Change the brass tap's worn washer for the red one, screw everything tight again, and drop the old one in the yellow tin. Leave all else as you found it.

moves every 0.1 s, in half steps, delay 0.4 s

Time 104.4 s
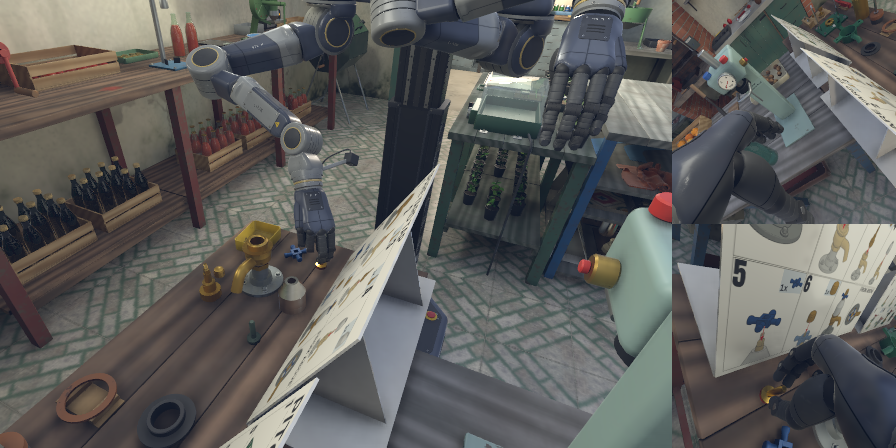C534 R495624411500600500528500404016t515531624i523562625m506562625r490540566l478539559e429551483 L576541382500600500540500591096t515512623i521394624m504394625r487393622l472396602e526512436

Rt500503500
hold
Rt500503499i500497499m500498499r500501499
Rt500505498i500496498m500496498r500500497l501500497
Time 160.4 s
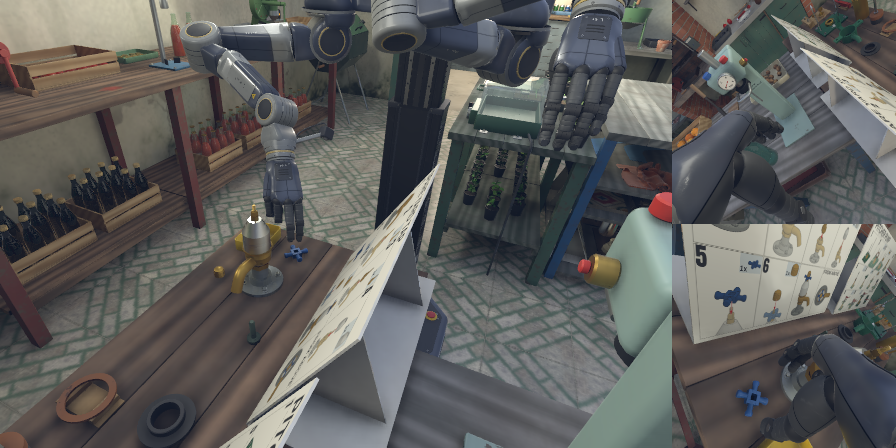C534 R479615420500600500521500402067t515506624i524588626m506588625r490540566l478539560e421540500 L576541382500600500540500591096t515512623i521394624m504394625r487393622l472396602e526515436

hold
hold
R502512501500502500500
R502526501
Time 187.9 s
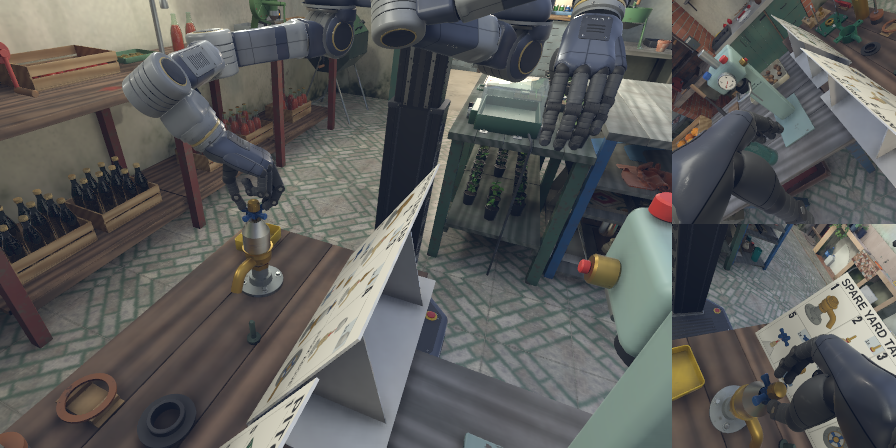C534 R465586398500600500598500521027t515526625i523568626m506568625r490540566l479540559e437537464 L576541382500600500540500591096t515512623i521394624m504394625r487393622l472396602e526513436

Rt501512496i499495498m499495498r500500498l500500499
Rt502521493i499492497m499492496r500500497l500500497
Rt502523492i499490497m499490496
R503498504500502500500i498489496r500500497
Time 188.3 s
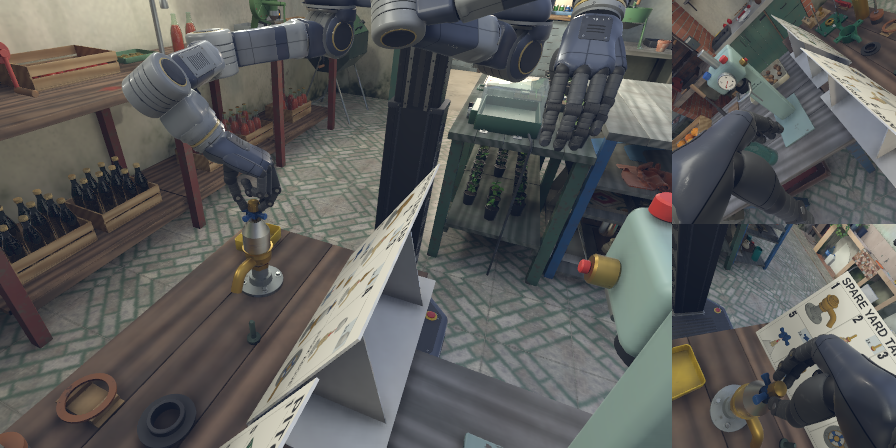C534 R465586397500600500598500521017t515530625i524562626m507561625r490540566l479540559e437537464 L576541382500600500540500591096t515512623i521394624m504394625r487393622l472396602e526513436

R503498504500536500500t503524491i498487496m500491496r500500497l501501498
R503498504499578502500i498487495l501501498e452508568
R503498504500600500500r500500497l501501498
R503498504500606500500l500500498e455498589
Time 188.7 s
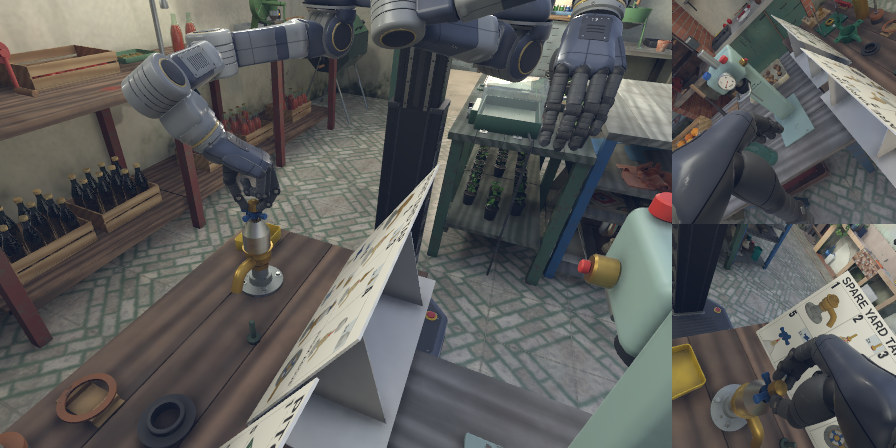C534 R465586397500600500598500521013t515533624i524562625m506559624r490540563l478540557e437537464 L576541382500600500540500591096t515512623i521394624m504394625r487393622l472396602e526513436

R503498504500602500500t505525490r500501497l500500498e465476578
R504496502498594499500e475452563
R504496502498586499500t506524491i497488496r500501498l500501498e486432545
R506498501498576499500
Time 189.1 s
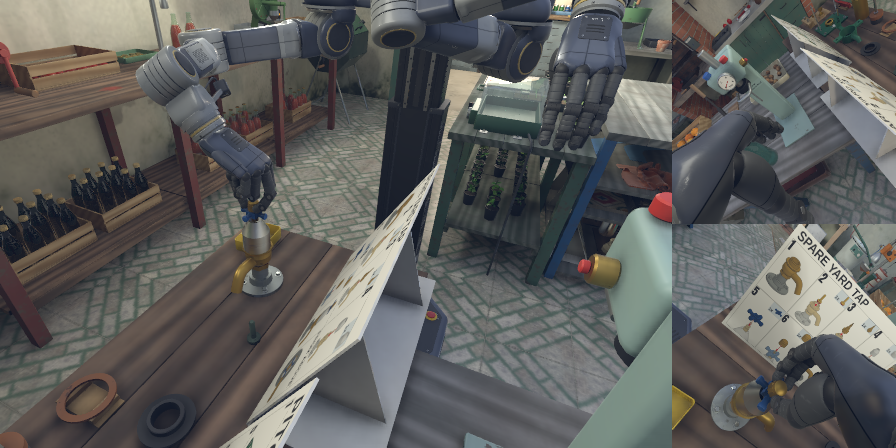C534 R464586397499600500593501463012t513533624i525561625m506559624r490540560l479541554e429539477 L576541382500600500540500591096t515512623i521394624m504394625r487393622l472396602e526513436

R506498501500568500500r500501498
R506498501500566500500e509448491
R506498501500568500500e506488483
R506498501500568500500e506506474
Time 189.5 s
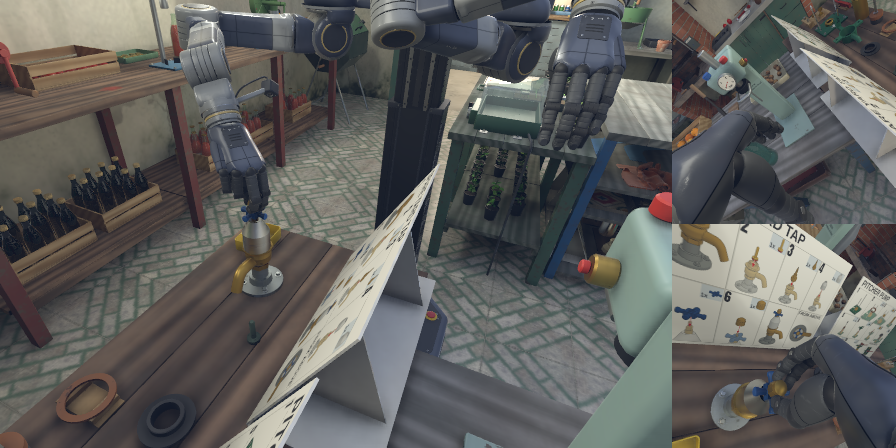C534 R464586398499600500548501412012t514533624i524561625m506559624r490541558l478541552e423529491 L575541382500600500540500591096t515512623i521394624m504394625r487393622l472396602e526513436

R507498499500572500500
R505500498499580502500
R505500498499588502500t506524491i497487495r499501500e533488427
R505500498501598503500
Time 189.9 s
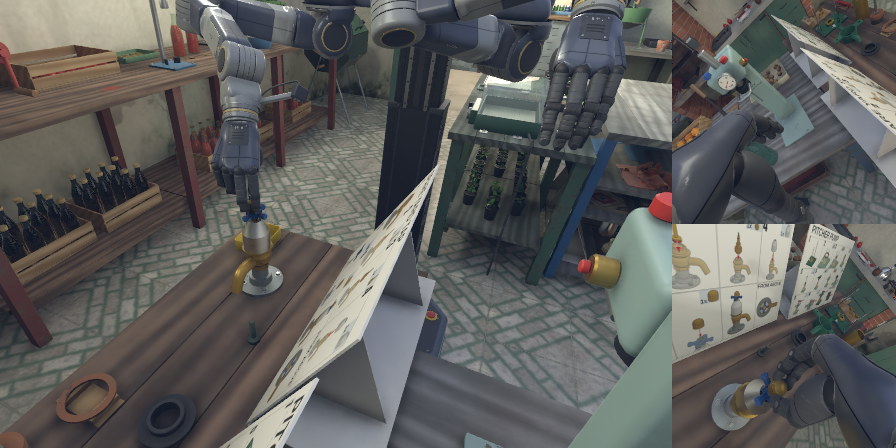C534 R464586398500600501499501400012t514533624i524561625m506559624r490542556l478542551e424519491 L576541382500600500540500591096t515512623i521394624m504394625r487393622l472396602e526513436

R504500497502604501500e555500405
R504500497502606501500
R502498496501608503500e564520414
R502500496501608503500e565516425
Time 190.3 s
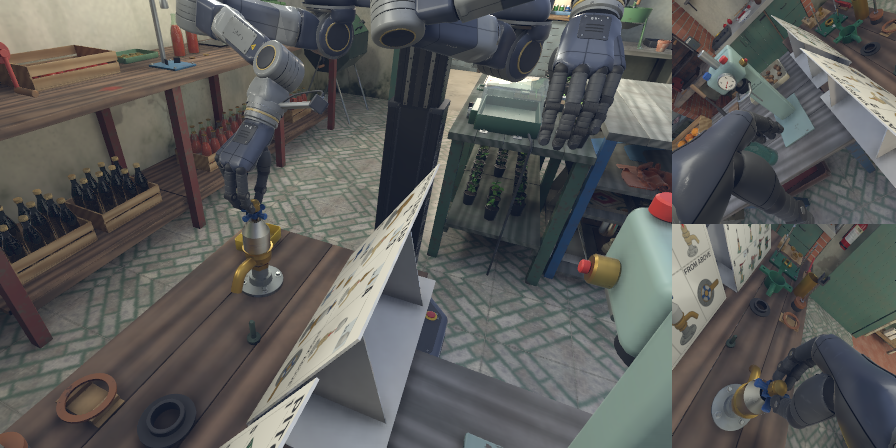C534 R465586398500600500433500426012t514533624i523561625m506558624r490543556l478542551e431518475 L576541382500600500540500591096t515512623i521394624m504394625r487393622l472396602e526513436

R501500498501608503500e575488432
R499500497501608503500e577468445
R499500497499604502500e573472454
R499498497499570502500
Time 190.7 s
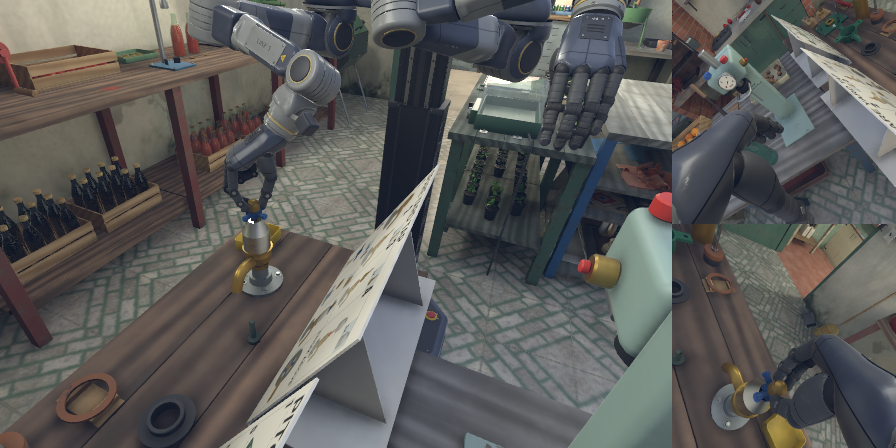C534 R465586398500600500401500487012t514533624i523561625m506558624r489543556l478542551e440520461 L576541382500600500540500591096t515512623i521394624m504394625r487393622l472396602e526513436

R496498498500528500500
hold
hold
R496500498497504501500t505521492i498488496m500493497
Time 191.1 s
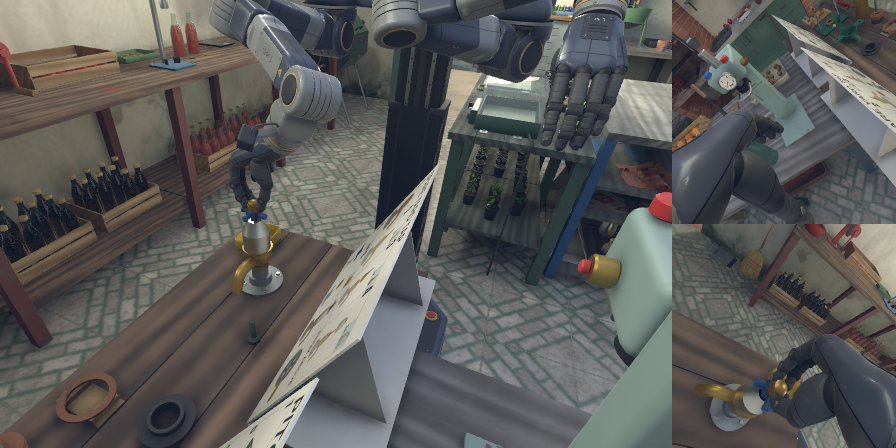C534 R465586398500600500419499559012t515533624i523562625m506559624r489543556l478542551e455515449 L576541382500600500540500591096t515512623i521394624m504394625r487393622l472396602e526513436

Rt502509498i499495499m500497499
R496500498500498500500t500499500i500501500m500501500e504496500
R496500498500484500500t500498500i500502500m500502500e501490503
R498500499500446500500t500497500i500503500m500503500
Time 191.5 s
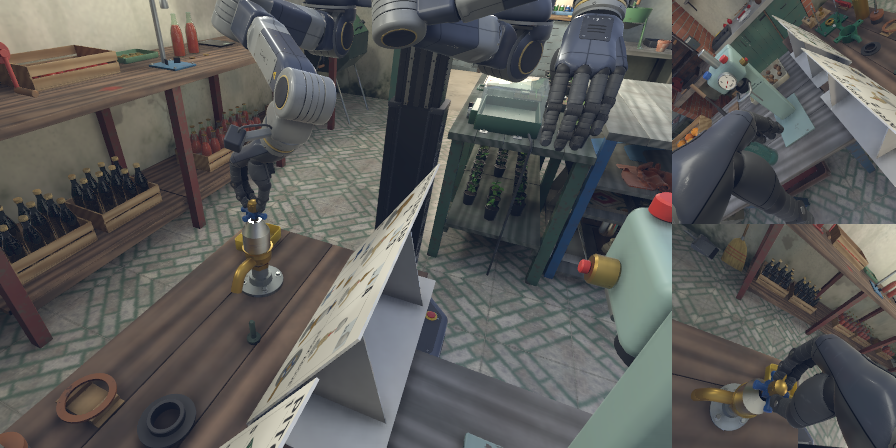C534 R465586398500600501423500564012t515533624i523562625m506559624r489543556l478542551e457516448 L576541382500600500540500591096t515512623i521394624m504394625r487393622l472396602e526513436

R497498501499412502500t500497500i500504500m500504500e470462532
R497498501497398501500t501495500i500504500m501506501r500499502l500499501
R501498503500394500500i500502500m501506500r500498506l501498505e456460552
R503498504501394498500t501498500m501504501r500499505l500499504e442482560
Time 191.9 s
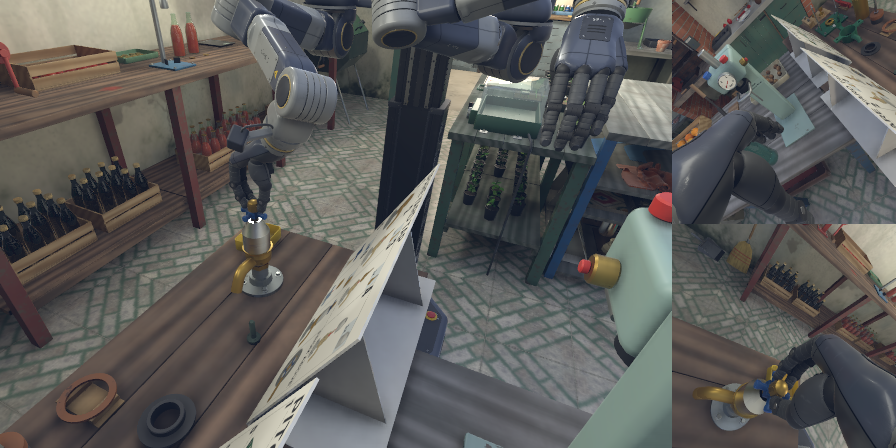C534 R465586398500600501413500550018t514530624i523564625m505561624r489543556l478542551e456513450 L576541382500600500540500591096t515512623i521394624m504394625r487393622l472396602e526513436

R501496503500396500500l500499503
R501498503498396499500r500500502l500500502e425522581
R502498501498396499500e422544588
R500498500498400499500i501500500r500500502l501500502e433548587
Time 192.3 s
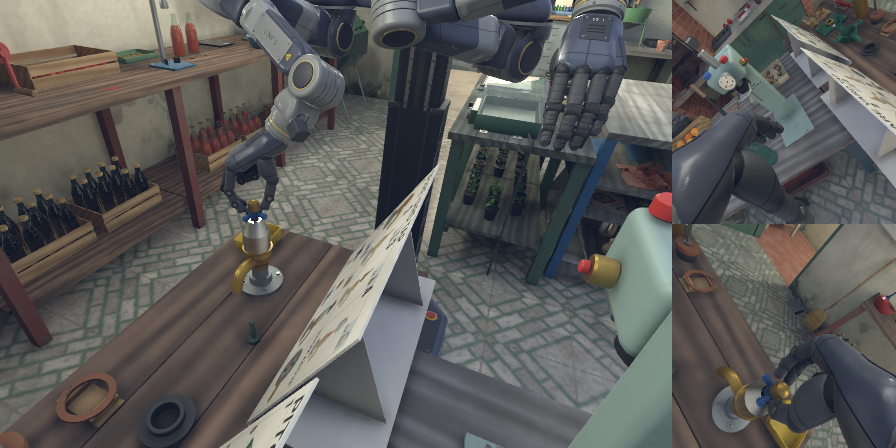C534 R465586397500600500402500482027t515526624i523568625m506567625r490541560l478540554e449506457 L576541382500600500540500591096t515512623i521394624m504394625r487393622l472396602e526513436

R500496500498404499500r500500502
R502498501499414497500r500500502l500500502e462548566
R500498500499424497500l500500502
R498498499498430499500r500499501
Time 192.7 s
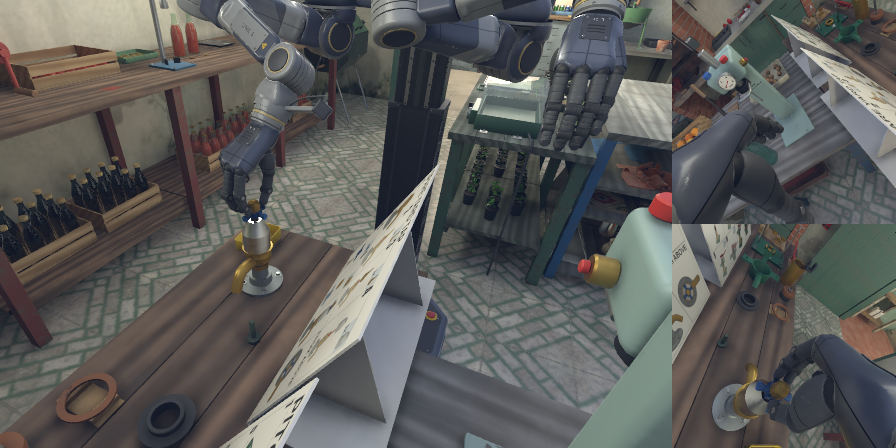C534 R465586398499600501444500417027t515526624i523568625m507568626r490541563l478540557e433510475 L576541382500600500540500591096t515512623i521394624m504394625r487393622l472396602e526513436

R500498500498432499500r500499501
R502498501500432500500
R500498500500432500500e498552495 Le500500500
R502500501500426500500
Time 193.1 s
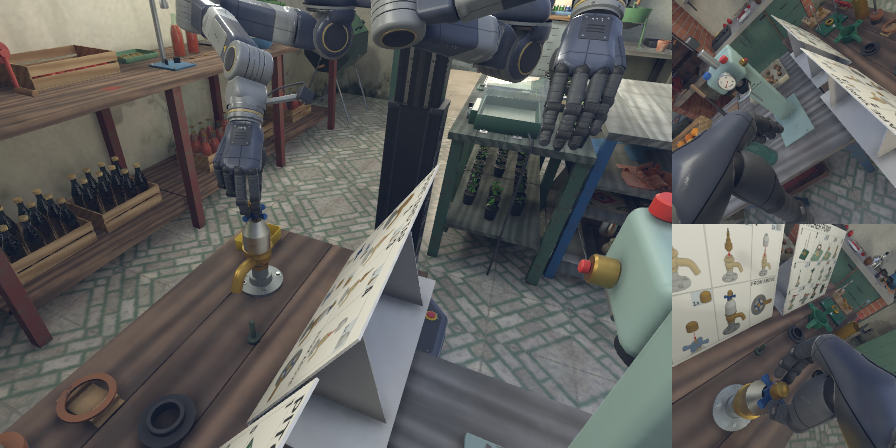C534 R465586398500600501504501400027t515526624i524567625m507568626r490541565l478540559e424518489 L576541382500600500540500591096t515512623i521394624m504394625r487393622l472396602e526513436

R502500501499416502500e512552463
R502500501499410502500
R502500501500402500500e533522422
R504500502500396500500
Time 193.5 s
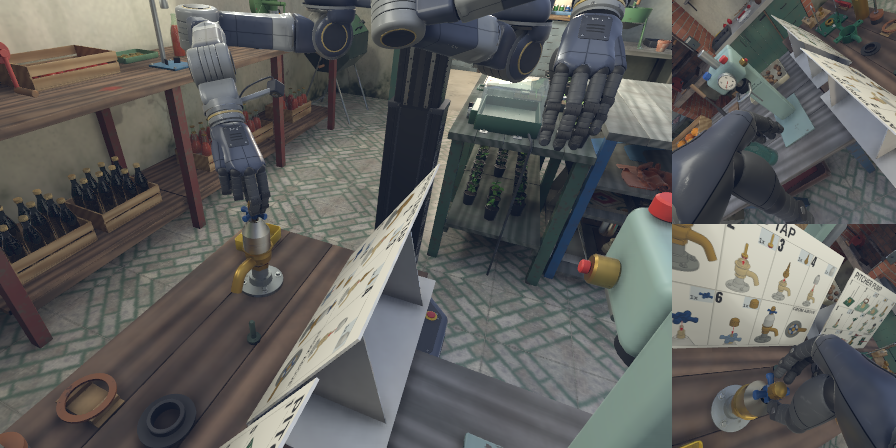C534 R464586397500600501553501415027t515526624i524567625m507568626r490540566l478540560e423529491 L576541382500600500540500591096t515512623i521394624m504394625r487393622l472396602e526513436

R504496500499394502500
R504498502500410500500e558484413
R502498501500452500500
hold
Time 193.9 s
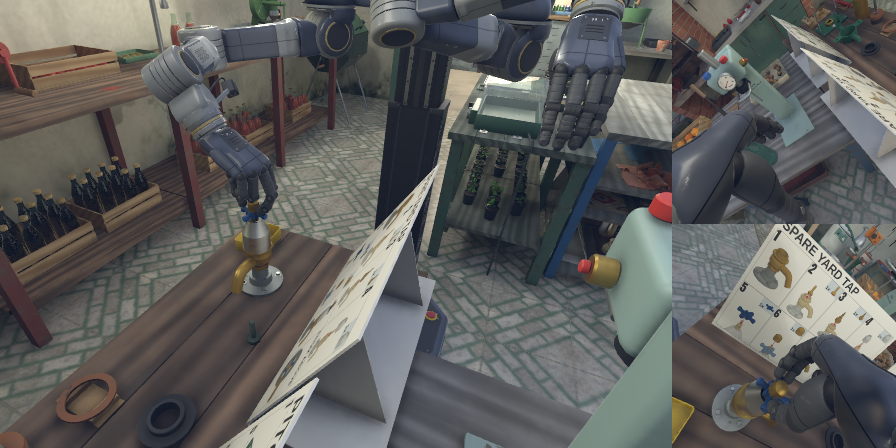C534 R464586398500600500598500480027t515526624i524567625m507568626r490540566l478540560e429538475 L576541382500600500540500591096t515512623i521394624m504394625r487393622l472396602e526513436

R500498504
R500498504501500503500
hold
Rt500505500i500495500m500494500
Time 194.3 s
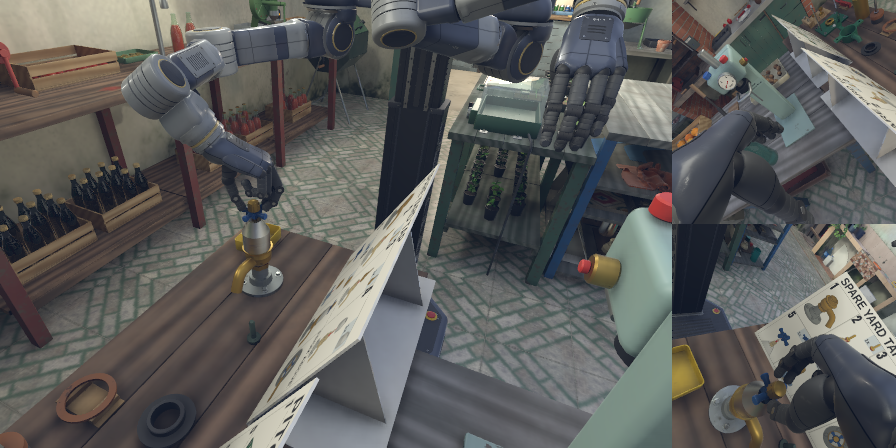C534 R465586397501600500598499521027t515526624i524567625m507568626r490540566l478540560e437536464 L576541382500600500540500591096t515512623i521394624m504394625r487393622l472396602e526513436

hold
Ri500495500m500494500
Rt500504500i500495500m500494500
Rt500502499i499498499m500498499
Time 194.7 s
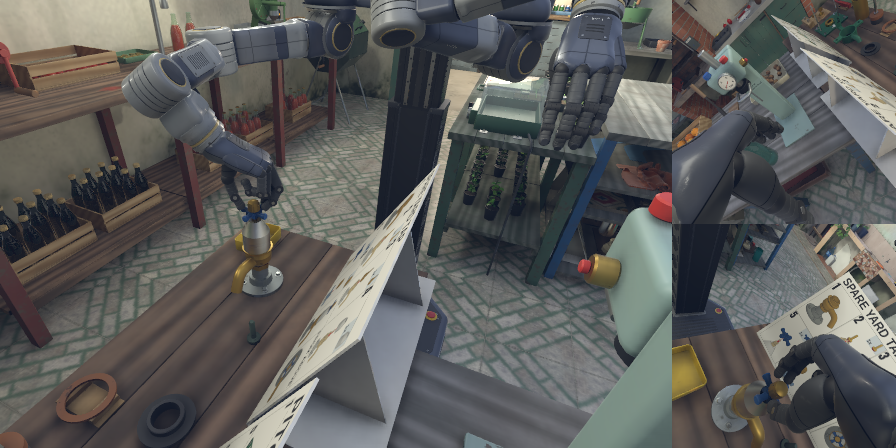C534 R465586398500600500598500521027t515526624i524567625m507568626r490540566l478540560e437536464 L576541382500600500540500591096t515512623i521394624m504394625r487393622l472396602e526513436

Rt501512496i499494498m499494497r500500498l501500498
Rt502521492i498491496m499490494r500500497
Rt503525491i498489496m499489494l501500497
R502498501500516500500i498488496m500489495r500500497
R504498502499558502500r500500497l501500498
R503498504499592502500i498487496l501501498e446512585
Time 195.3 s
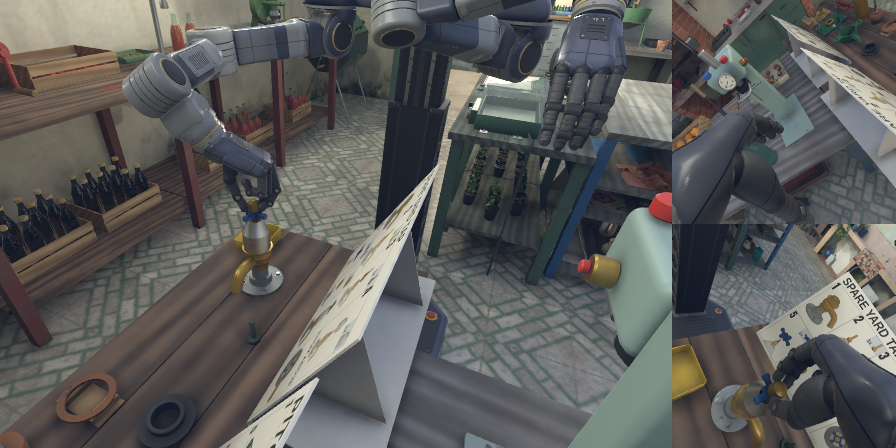C534 R465586397500600500598500521015t515531624i524562625m506561625r490540565l479540559e437536464 L576541382500600500540500591096t515512623i521394624m504394625r487393622l472396602e526513436

R501498503498604499500r500501497l500500498
R501498503498604499500e459486585
R504498502498598499500r500501497l500500498
R504498502500590500500e483438552
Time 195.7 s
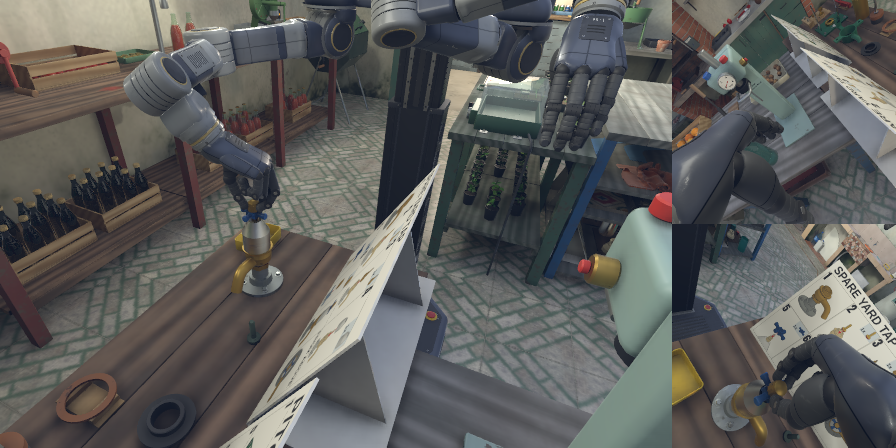C534 R465586397499600500600501502013t515532624i524561625m506560624r490540562l479540556e433537469 L576541382500600500540500591096t515512623i521394624m504394625r487393622l472396602e526513436

R504498502500580500500
R504498502500570500500r500501498l500501498
R504498500500564500500
R504500500500564500500e509458487
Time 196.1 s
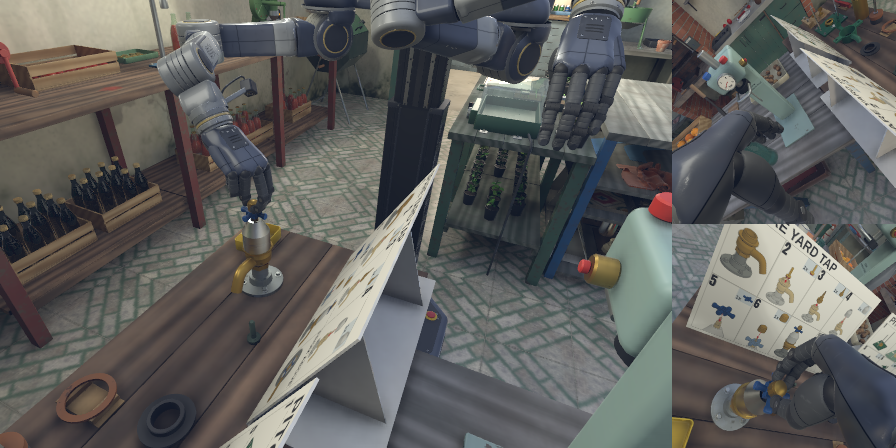C534 R464586397499600500573501431013t514532624i525561625m507560625r490541559l478540554e424535488 L576541382500600500541500591096t515512623i521394624m504394625r487393622l472396602e526513436

R506500501500566500500e505494480
R504500500500568500500t505523491r500501500l500501500
R504500500500572500500
R504500500502582501500
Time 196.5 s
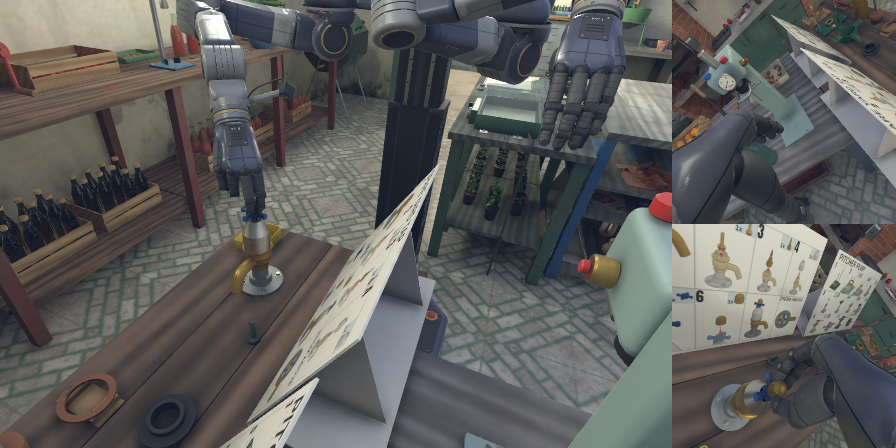C534 R464586398499600500526501403013t514532624i525561625m507560625r490542556l478541552e424518491 L576541382500600500540500591096t515512623i521394624m504394625r487393622l472396602e526513436

R504500500502592501500e535494422
R504500497502600501500
R504500497501606503500e558506404
R503500499501608503500t507524491m499491496
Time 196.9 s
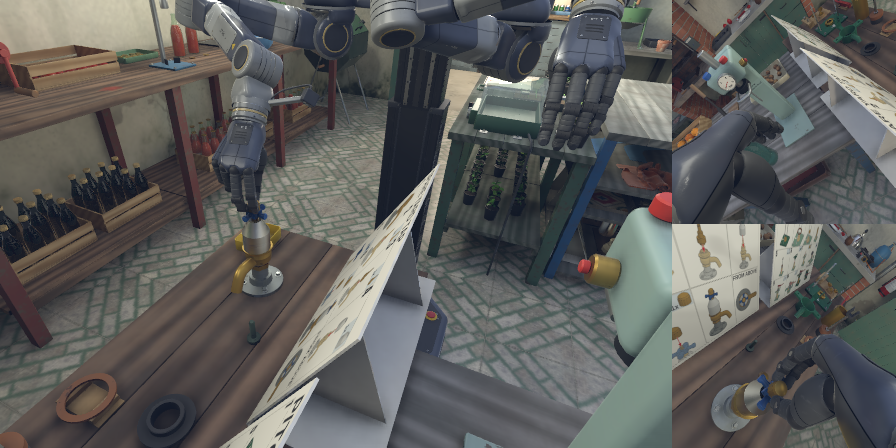C534 R464586398500600500467500405013t514532624i525560625m507560625r490543556l478542551e427516483 L575541382500600500540500591096t515512623i521394624m504394625r487393622l472396602e526513436

R501500498502608501500e560524421
R501500498502608501500e563522429
R500502500502608501500e573492436
R500502500502608501500e576474447
